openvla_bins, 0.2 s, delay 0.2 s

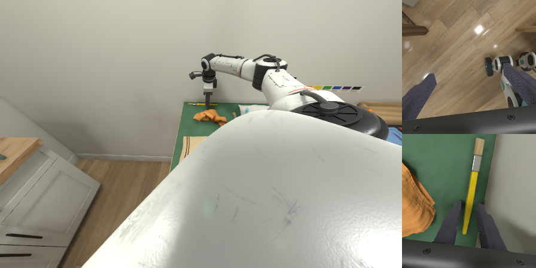R 40 -203 840, 1 48 88, 5 -88 48, 30. L -392 371 42, 0 66 75, 58 -61 54, 128. Base. Head -54 49. Camera 1331, 0 -66 -75

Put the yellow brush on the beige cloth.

128 131 131 128 128 128 59 128 128 128 128 128 128 255 128 128 128 128 128
